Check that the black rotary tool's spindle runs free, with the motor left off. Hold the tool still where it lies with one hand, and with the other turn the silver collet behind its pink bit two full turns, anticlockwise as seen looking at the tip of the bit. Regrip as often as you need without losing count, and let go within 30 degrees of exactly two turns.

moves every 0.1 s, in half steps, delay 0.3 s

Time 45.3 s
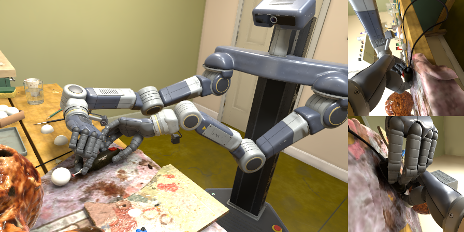C522 R452587370496572430574455450001t514535625i516558626m507543567r490541559l479540554e484575470 L465587388447552434582515445029t514474624i521429625m503431624r488434622l472432609e575602426

R507494496528500537500t501498500m500498504
R510492494542500554500m500499503r500500502l500500502 Lt504480495i500517496m500504499
R514494492551500566500m500500502e497430479 Lt504481495
R516498491555500570500m500501502r500500502l500500502 Lt504482496i499516496
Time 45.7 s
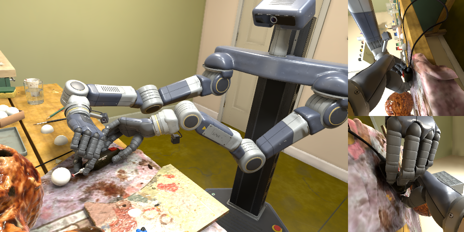C522 R453587370489576436579467448008t514530624i515564626m507543570r490541561l478540556e484573470 L465586388446552434582515445029t514474624i521429625m504431625r488435622l472433609e575602426

R514502492554502568500r500500502 Lt503484496i500515496m501503499
R512502493545502560500m499501502 Lt503485496i500514496
R509502495534502545500r500500502l500499501 Lt503486497i500513497m501502500
R505500497519502526500r500499502l501499502 Lt503487497m500502500
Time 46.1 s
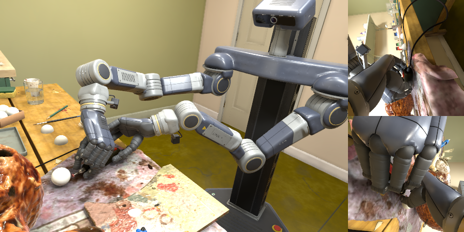C522 R453587369450580468580529447009t515529624i515564626m507542572r490541563l478540558e484560465 L465587388446552434582515445029t514474624i521429625m503431625r488435622l472434609e575602426

Rl501499501
R501500502
hold
Rt500504500i501495500
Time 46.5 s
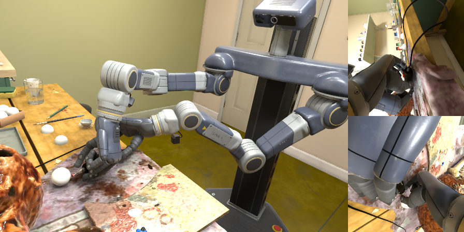C522 R454587369428568485566561456009t515529624i515564626m506543574r490540566l479539559e488552457 L465586388446552434582515445029t514474624i521429625m504431625r488435622l472434609e575602426

Rt500505500i501494500
Rt500505500i501494500
R502500499499500498500t500505500i500494500 Lt503488497
R502502499t500504500i500494500
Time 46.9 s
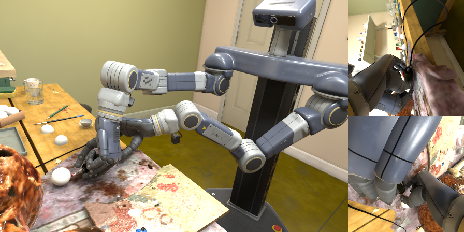C522 R454587369428568485567560456006t515531624i516561626m506543574r490540566l479539559e488552457 L465586388446552434582515445029t514474624i521429625m503431625r488435622l472434609e575602426

Rt500501500i500497500
R501500502498500497500t500505498i501495498m500500499r500500499l500500499 Lt503487497
R497498504485498481500t501507497i501495497m501500497r500500497l500500497 Lt503486497
R496496505472498463500t501509498i501493498e479522532 Le500500496
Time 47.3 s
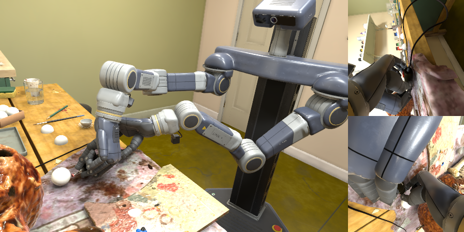C522 R454587369429569484567559456000t515534625i516556626m506543574r490540566l479539559e488553457 L465586388446552434582515445030t514475624i521429625m503431625r488435622l472434609e575602426

R493496508460498445500m500500497r500500497l500500497
R492496509449498434500m500500497r500500497
R489500509445500430500m500500497l500501498
R489502509445500430500
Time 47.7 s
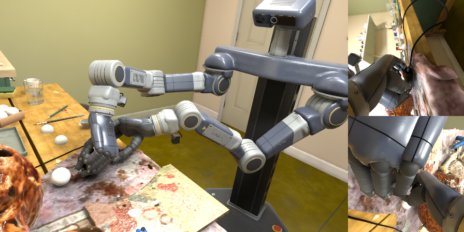C522 R454587369444578473577538449000t515535624i516555626m507543571r491540563l479539557e486555461 L465586388446552434582515445030t514474624i521429625m503431625r488435622l472434609e575602426

R492504507453500441500i502492497m500501498r499501498l500501498e505554513
R496506505466502455500
R499504503481502474500
R503504501492500491500
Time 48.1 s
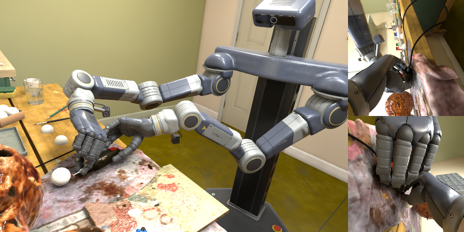C522 R452586370485578439580474447000t515536625i516556626m507543568r491540561l479540554e483569469 L465587388446552434582515445030t514475624i521429625m503431625r488435622l472434609e575602426

hold
hold
Rt501505498i500494498r500501500
Rt501502500i500498500
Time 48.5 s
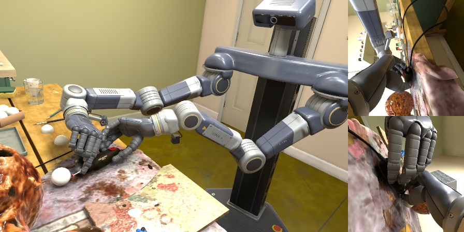C522 R452587370497571429574454451000t514536625i517556626m506544567r490541559l478541553e484575470 L465586388446552434582515445030t514474624i521429625m503431625r488435622l472434609e575602426

R505500497504500503500t500499500i500501500r500499500
Rt500498500i500502500r500499500
R504500500501498502500t500496500i500503500
R504500500503498505500t500496500i500504500
R505496497514500520500t501494500i499506499m500499503r500500502l500499502
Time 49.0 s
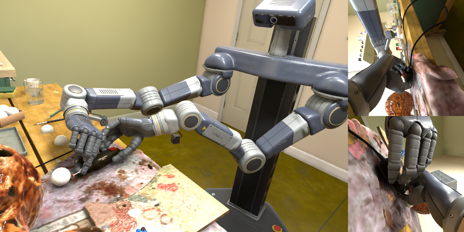C522 R452587370496571430574455450000t514536625i516557627m506544567r490541559l478540553e484575470 L465586388446552434582515445030t514475624i521429625m503431625r488435622l472434609e575602426

R507494496528500537500t501497500m500499505r500500504l501498503
R510492494542498554500m500500505l501498503
R514494492551498566500m500499503r500501503l501499503e499428478
R516498491555502570500t500501500m500500502r500500502
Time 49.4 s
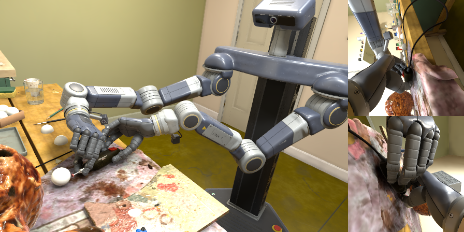C522 R453587370492574434578463449007t514531625i516561626m506544568r490540560l478540554e484574470 L465587388446552434582515445030t514475624i521429625m503431625r488435622l472434609e575602426

R514500492554502568500m500500502r500500502
R512500493545502560500r500500502l500500501
R509502495533502546500i500499500
R503502498519502526500r500500501l500501501
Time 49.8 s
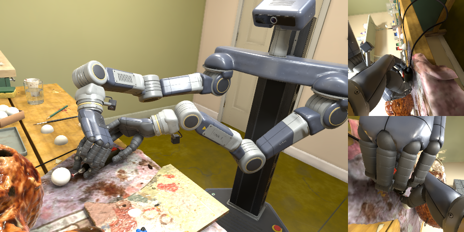C522 R453587369455581463582521446009t515529625i516564625m507543573r490541564l479538558e484560465 L465587388446552434582515445030t514474624i521429625m503431625r488435622l472434609e575602426

R503500501
Lt504487497i499513497m501503499
Ri499501500
hold
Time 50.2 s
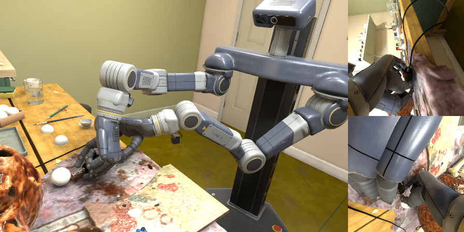C522 R454587369428568484567560456008t515530625i516563625m507543574r490541566l479538559e488552457 L465586388446552434582515445029t514474624i521429625m503431625r488435622l472434609e575602426

hold
Lt504485497
R500500500
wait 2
Lt504487497
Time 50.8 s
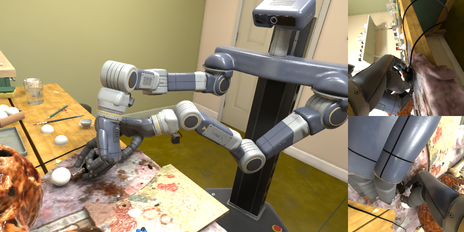C522 R454587369428568485567560456008t515530625i515564625m507543574r490540566l479539559e488552457 L465587388446552434582514445030t514475624i520429625m504431625r488435622l472434609e575602426

hold
Rt500506499i500496500 Lt504488497i500512497
Lm500502499
Rt500505500i501495500
R503500501499500498500t500503500i501495500 Lt504486497
Rt500498500i501495500 Lt504484496i500514497m501503500
Ri500495500 Lt504482496
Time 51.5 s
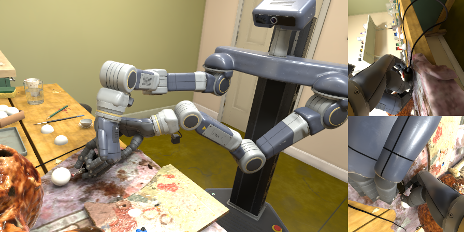C522 R453587369428568485567560456003t515534624i515561625m507543574r490540566l479539559e489552457 L465587388446552434582514445030t514475624i520429625m504431625r488435622l472434609e575602426

R501500502491500489500t501504499i500498499
R497496504478498473500t501507499i501496498m500500498r500500498l500500499e482516526 Lt504483496m500504499
R492496507466498455500i501498499m500500497r500500497l500500497 Lt504486496i500513497m500504499
R492496509454498439500t500505499i500496499m500500497 Lt503488497i500512497m500503499
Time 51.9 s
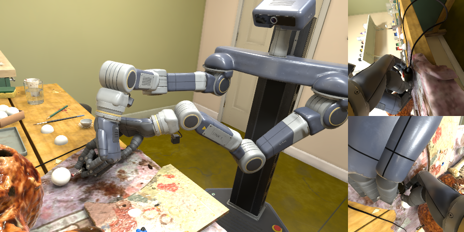C522 R454587369429569484567559456002t515533624i516556626m507543574r490540566l479539559e488553457 L465586388446552434582514445029t514474624i521429625m504431625r488435622l472434609e575602426

R490498510446498429500i500496499m500500497r500500497 Lt503490498i500511498
R490500510444500428500m500500497l501501498e491566533 Lm500502500
R491504508449500437500i501495498r500501498 Lt503488497i499512497
R494504506459500447500t501505499m500500498r500501498
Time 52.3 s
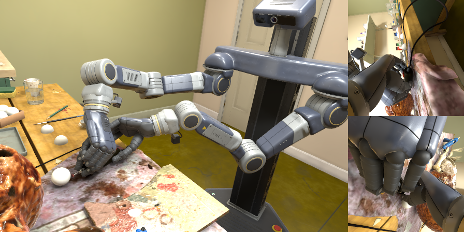C522 R453587370454581465581523446000t515535624i516556626m507544571r490540563l478539557e484560465 L465586388446552434582514445030t515474624i521429625m504431625r488435622l472434609e575602426

R497504504472502463500i501494498l500500499
Rm500500498r500501498 Lt504489498i500511498
R503502501496500497500i501495498 Lt504487497m501502499
hold
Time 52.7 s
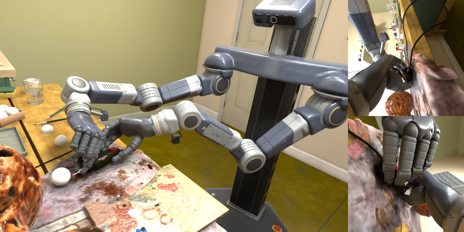C522 R452587370492574434578463449000t514536624i516556625m507544568r490541561l479540555e484572470 L465587388446552434582514445030t514475624i520429625m503431625r488435622l472434609e575602426

hold
hold
Rt500502499i500497499
R504500500503500501500t500499500i500499500
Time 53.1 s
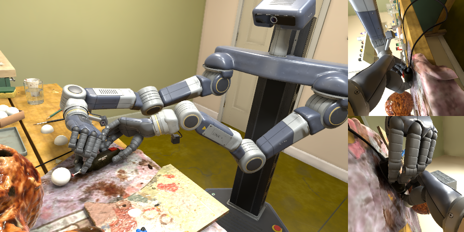C522 R452587370497571429574454451000t515536624i516556625m507544567r490542559l479540554e484575470 L465587388446552434582514445030t514475624i520429626m504431625r488435622l472434609e575602426

Rt500498500i500501500
R503500498501500502500t500497500i500503500
Rt501496500i500504500
R503496501503500505500t500496500i499505500m500500502r500499502l500500501
R504494500515498519500t500497500m500500505r500500502l500499502
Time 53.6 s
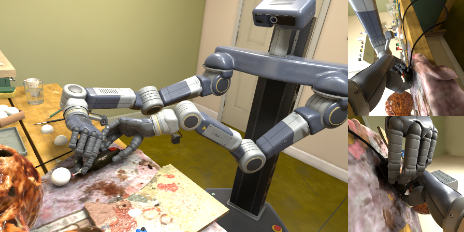C522 R452587370496571430574455450001t514534624i516558625m507544567r490542559l479540554e484575470 L465587388446552434582514445030t514475624i520429626m504431625r488435622l472434609e575602426

R507494496528498537500t500498500r500500503l501498503
R512492493542498554500t501499500i500501500m499500504r499500503l501499503
R514494492551500566500i500501500e499432482
R516498491554502571500m500500502r500500502e506426469
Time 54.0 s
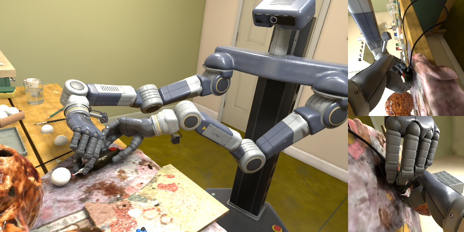C522 R452587370489576436579467448008t514530624i515563625m507544570r490542561l478539556e484573470 L465587388446552434582514445030t514475624i520429626m504431625r488435622l472434609e575602426

R514502492554502568500m500500502l500500501
R512502493547502559500r500500501l500500501
R509500495534502545500r500499501
R505500497519502526500 Li500512497
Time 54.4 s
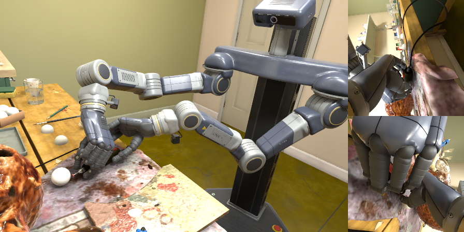C522 R453587369449580467580529447009t515530624i515564625m506543573r490541564l479539558e484560466 L465587388446552434582514445030t514475624i520429626m504431625r488435622l472434609e575602426

R503500501r500499501
hold
hold
Rt500504500i500497500 Lt504486497i500513497
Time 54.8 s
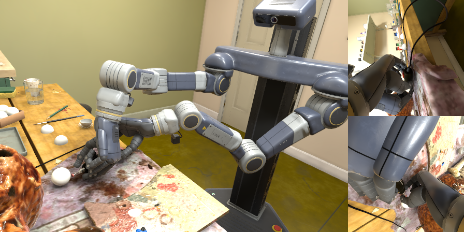C522 R454587369428568485566561456009t515530624i515564625m506543574r490541565l479539559e489552457 L465587388446552434582515445030t514475624i520429625m504431625r488435622l472434609e575602426

Rt500505500i500496500
R503502501497500499500t500505500i500496500
Rt500505500i500496500
R500500500499500498500t500504500i501496500
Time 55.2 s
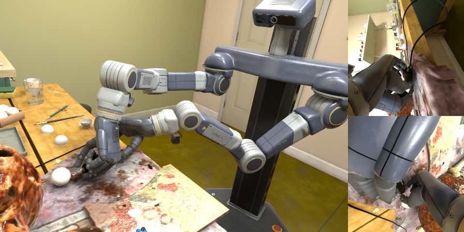C522 R453587369428568485567560456006t515531624i516563625m506543574r490540566l479539559e489552457 L465587388446552434582514445030t514475624i521429625m504431625r488435622l472434609e575602426

R502498499497498495500t500499500i501495500
R501496502484498479500i501495500
R497496506471498461500t500504499i500499499
R492496509456498442500t500510497i500497498m500500498r500500498l500501499
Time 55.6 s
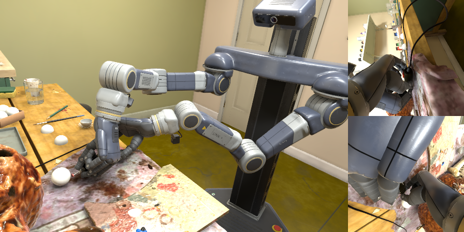C522 R453587369429569484567559455000t515535625i516558626m506543574r490540566l479539559e488552458 L465587388446552434582515445030t514475624i521429625m504431625r488435622l472434609e575602426

R487496510444498428500m500500497r500500497l501501498e479560544
R488498511441500423500t501508498i501496499m500500497l501500497e488568536
R490502510442500425500t501506499i501494499m500500497r500500497l501500498e502570520
R492504507450502436500t501505499i501494498m500500497r500500497l500500498
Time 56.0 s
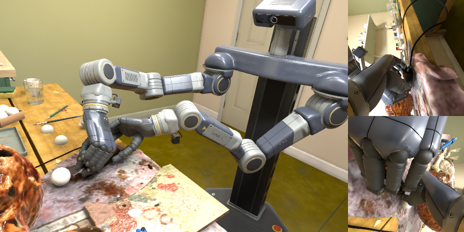C522 R453587370456582463582519446000t515536624i516557625m506544573r490540565l479539558e484559464 L465586388446552434582515445030t515475624i521429625m504431625r488435622l472434609e575602426

R496504505462502453500m500500497l500501498
R501504502479502475500
R504502500493500492500m500500497r500501499l500501499
hold
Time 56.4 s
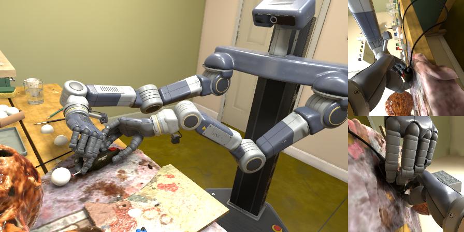C522 R452587370496571430574455450000t515537624i516557625m506544569r490540561l479539555e484573470 L465586388446552434582514445030t515475624i521429625m504431625r488435622l472434609e575602426

hold
R503500501
hold
Rt500503499i500497499
Rt500499500i500499500
